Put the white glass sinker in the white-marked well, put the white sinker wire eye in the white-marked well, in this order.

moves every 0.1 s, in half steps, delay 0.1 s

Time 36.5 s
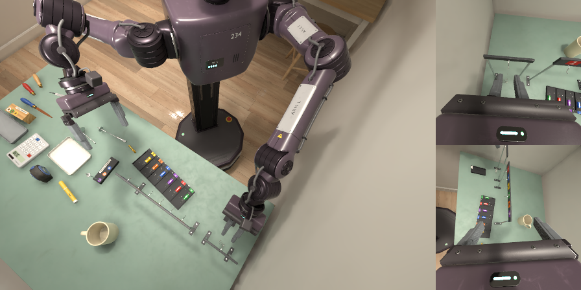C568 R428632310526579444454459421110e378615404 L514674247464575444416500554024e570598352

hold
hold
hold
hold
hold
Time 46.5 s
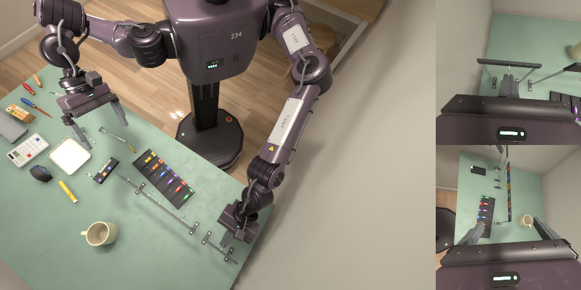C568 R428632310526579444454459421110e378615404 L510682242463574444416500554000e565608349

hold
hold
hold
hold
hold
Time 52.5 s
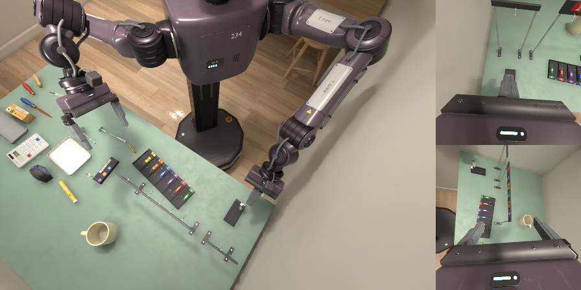C568 R428632310526579444454459421110e378615404 L532682273466577447416500554000e597595366

hold
hold
hold
hold
hold
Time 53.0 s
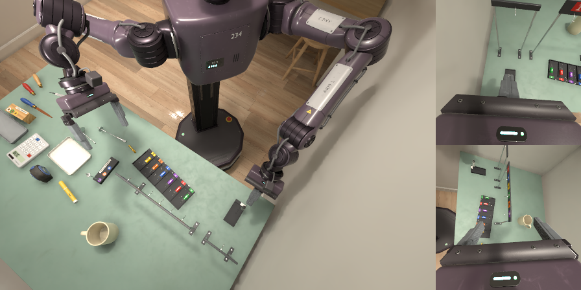C568 R428632310526579444454459421110e378615404 L532682273466577447416500554000e597595366

hold
hold
hold
hold
hold
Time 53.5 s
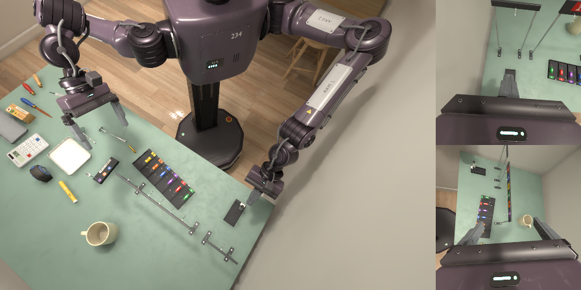C568 R428632310526579444454459421110e378615404 L532682273466577447416500554000e597595366

hold
hold
hold
hold
hold
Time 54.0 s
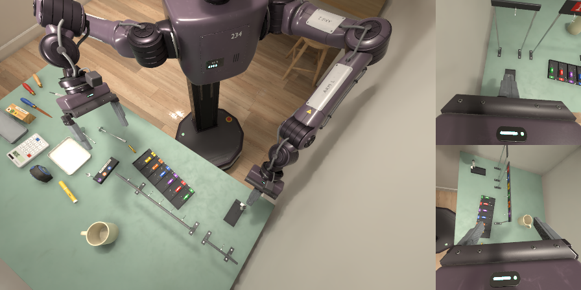C568 R428632310526579444454459421110e378615404 L532682273466577447416500554000e597595366

hold
hold
hold
hold
hold
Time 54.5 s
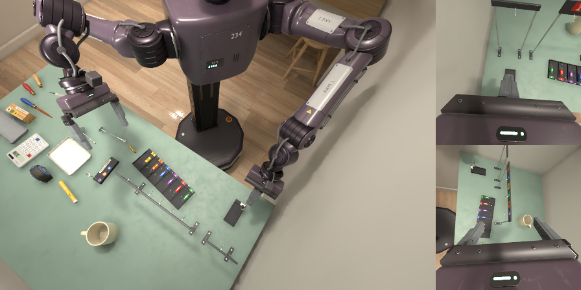C568 R428632310526579444454459421110e378615404 L532682273466577447416500554000e597595366

hold
hold
hold
hold
hold
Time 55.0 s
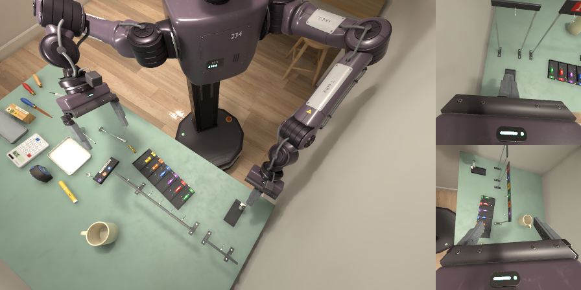C568 R428632310526579444454459421110e378615404 L532682273466577447416500554000e597595366

hold
hold
hold
hold
hold
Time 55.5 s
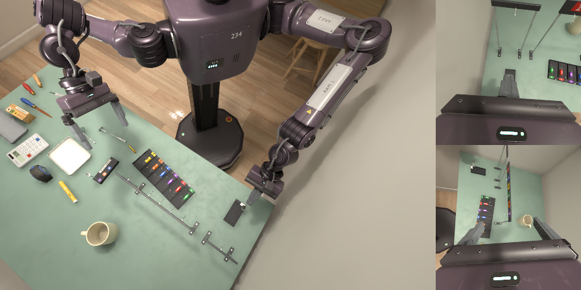C568 R428632310526579444454459421110e378615404 L532682273466577447416500554000e597595366

hold
hold
hold
hold
hold
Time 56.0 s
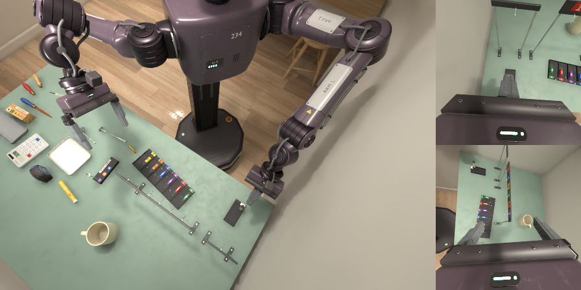C568 R428632310526579444454459421110e378615404 L532682273466577447416500554000e597595366

hold
hold
hold
hold
hold
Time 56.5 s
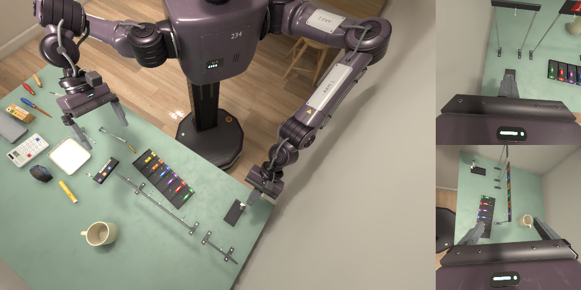C568 R428632310526579444454459421110e378615404 L532682273466577447416500554000e597595366

hold
hold
hold
hold
hold
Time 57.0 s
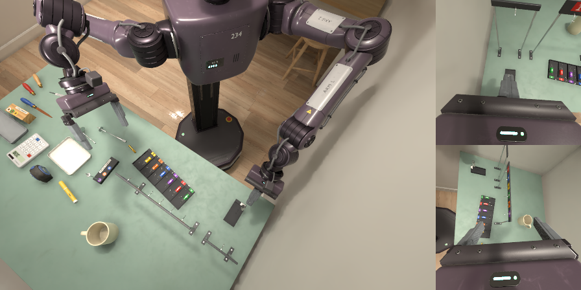C568 R428632310526579444454459421110e378615404 L532682273466577447416500554000e597595366

hold
hold
hold
hold
hold
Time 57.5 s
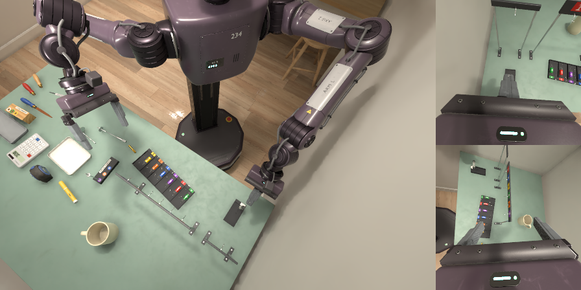C568 R428632310526579444454459421110e378615404 L532682273466577447416500554000e597595366

hold
hold
hold
hold
hold
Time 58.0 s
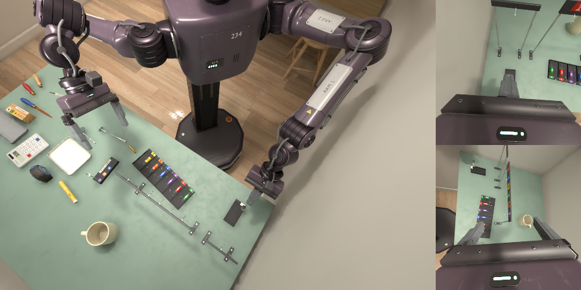C568 R428632310526579444454459421110e378615404 L532682273466577447416500554000e597595366

hold
hold
hold
hold
hold
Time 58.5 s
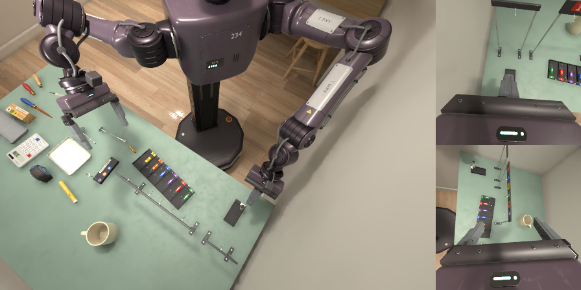C568 R428632310526579444454459421110e378615404 L532682273466577447416500554000e597595366

hold
hold
hold
hold
hold
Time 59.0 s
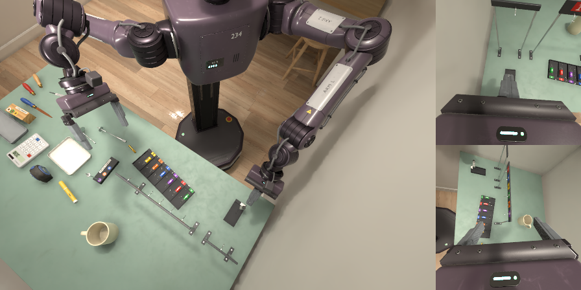C568 R428632310526579444454459421110e378615404 L532682273466577447416500554000e597595366

hold
hold
hold
hold
hold
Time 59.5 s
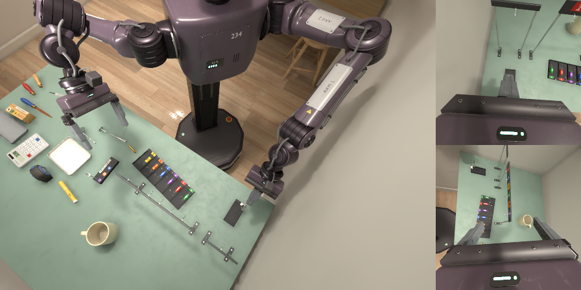C568 R428632310526579444454459421110e378615404 L532682273466577447416500554000e597595366

hold
hold
hold
hold
hold
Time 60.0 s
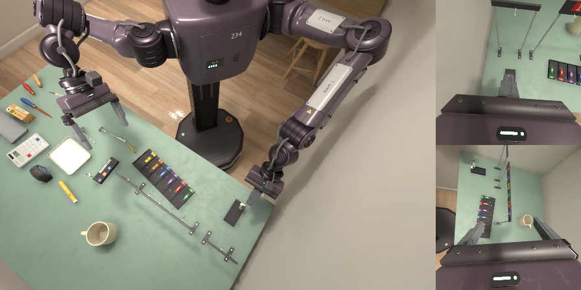C568 R428632310526579444454459421110e378615404 L532682273466577447416500554000e597595366

hold
hold
hold
hold
hold
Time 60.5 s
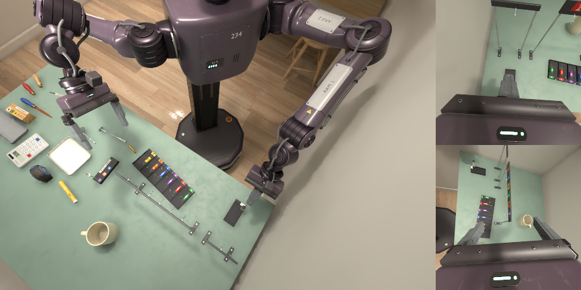C568 R428632310526579444454459421110e378615404 L532682273466577447416500554000e597595366

hold
hold
hold
hold
hold
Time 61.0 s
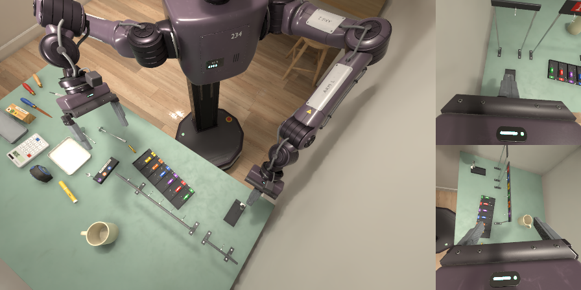C568 R428632310526579444454459421110e378615404 L532682273466577447416500554000e597595366

hold
hold
hold
hold
hold
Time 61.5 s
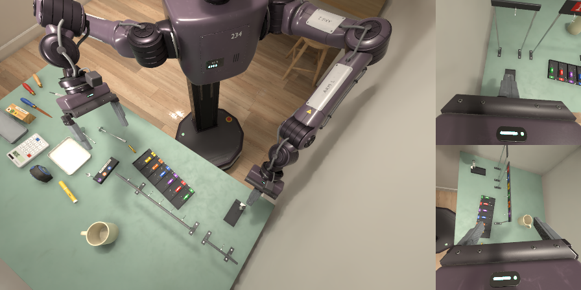C568 R428632310526579444454459421110e378615404 L532682273466577447416500554000e597595366

hold
hold
hold
hold
hold
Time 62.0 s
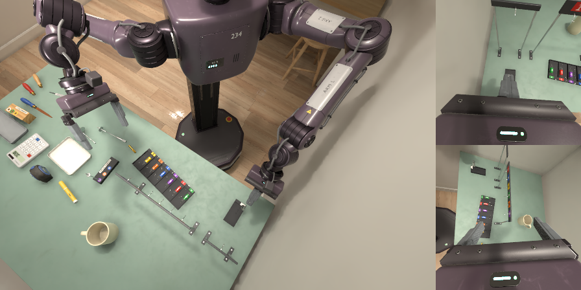C568 R428632310526579444454459421110e378615404 L532682273466577447416500554000e597595366

hold
hold
hold
hold
hold
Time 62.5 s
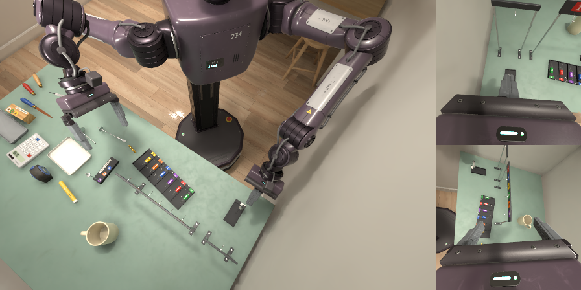C568 R428632310526579444454459421110e378615404 L532682273466577447416500554000e597595366

hold
hold
hold
hold
hold
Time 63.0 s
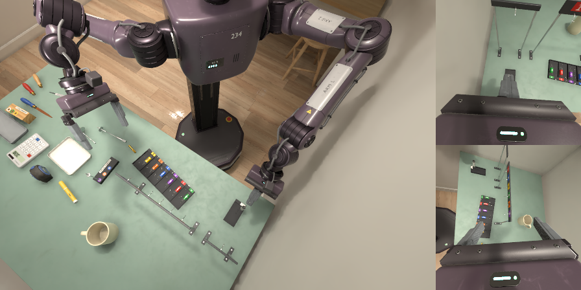C568 R428632310526579444454459421110e378615404 L532682273466577447416500554000e597595366

hold
hold
hold
hold
hold
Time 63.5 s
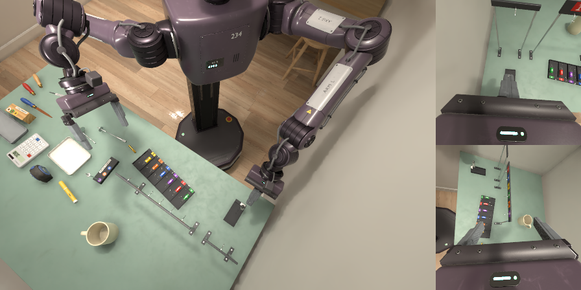C568 R428632310526579444454459421110e378615404 L532682273466577447416500554000e597595366

hold
hold
hold
hold
hold
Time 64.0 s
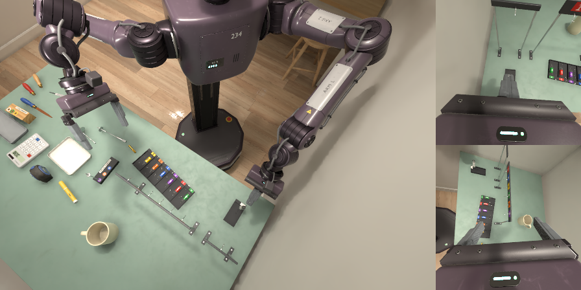C568 R428632310526579444454459421110e378615404 L532682273466577447416500554000e597595366

hold
hold
hold
hold
hold
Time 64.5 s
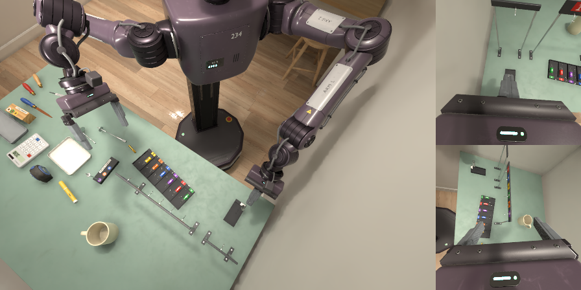C568 R428632310526579444454459421110e378615404 L532682273466577447416500554000e597595366

hold
hold
L500506502
L500514500
L500514500
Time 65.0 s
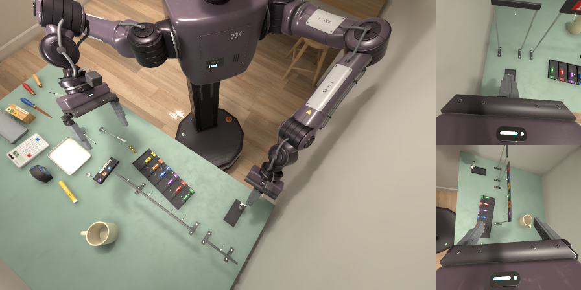C568 R428632310526579444454459421110e378615404 L532683273466577447416500554000e597595365

L500508498
L497504494
L493502493
L490502489e480502485
L490502483
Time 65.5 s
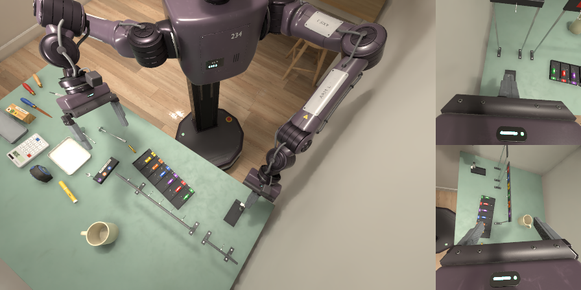C568 R428632310526579444454459421110e378615404 L531686271466577447416500554000e595597364

L487502480
L485502480
L485500480
L487500480500500500500
L487502482
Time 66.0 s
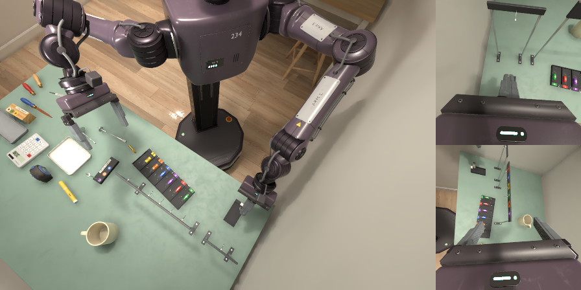C568 R428632310526579444454459421110e378615404 L527686265466578447416500554000e589599359

L490502483
L490500485
L492498487
L492500489
L493502493
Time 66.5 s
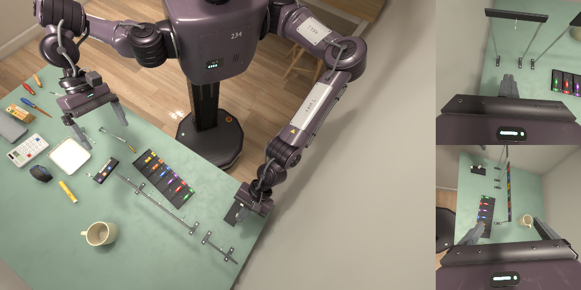C568 R428632310526579444454459421110e378615404 L524687260466578447416500554000e584601356

L495504497
L500506500
L503512504
L505516505
L507520509
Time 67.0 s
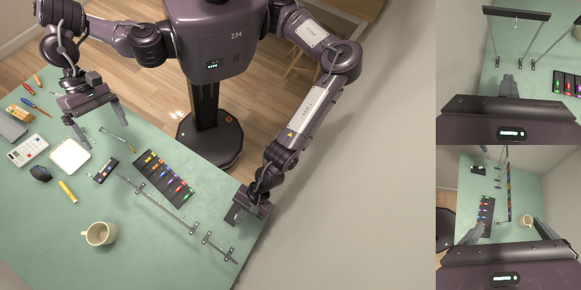C568 R428632310526579444454459421110e378615404 L523690259466578447416500554000e583603355

L508524513
L511526519
L513526522
L516526528
L521526533
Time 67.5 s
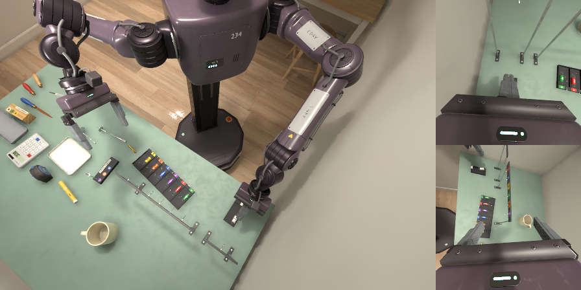C568 R428632310526579444454459421110e378615404 L526697263466578447416500554000e586606356

L523524537502500500500
L526524543504500497500
L526528545504500497500e528514514
L524530545504500497500e530522516
L520530542504500497500e526524515
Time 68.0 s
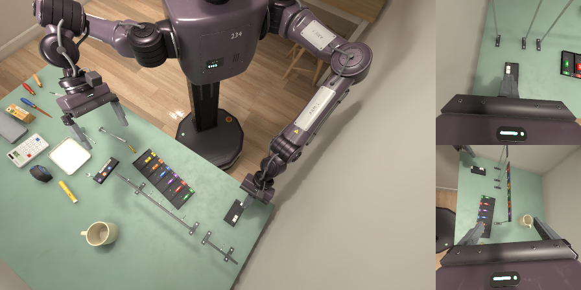C568 R428632310526579444454459421110e378615404 L532705274467579449416500554000e593608360

L513524537504500497500e522522513
L507518533504500497500e513518506
L498516531504500497500
L493514523504500497500
L488516518506500497500
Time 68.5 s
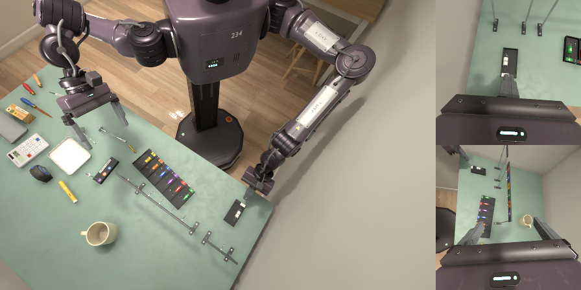C568 R428632310526579444454459421110e378614405 L534711282469582451416500554000e599613363

L480520503509500495500
L476526489513500492500
L474532475517500490500
L480534468518500487500
L484536470518500487500
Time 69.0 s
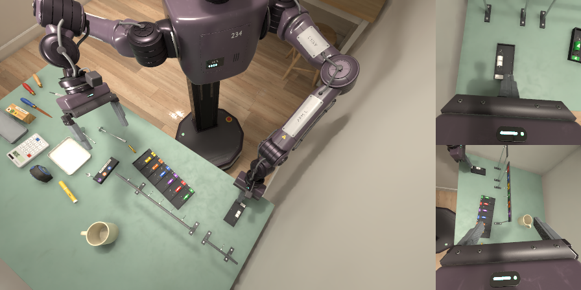C568 R428632310526579444454459421110e378614405 L528719280476589462416500554000e589616356

L493534475516500488500
L496526484513500490500
L499516492509500495500
L500508498
L502504500
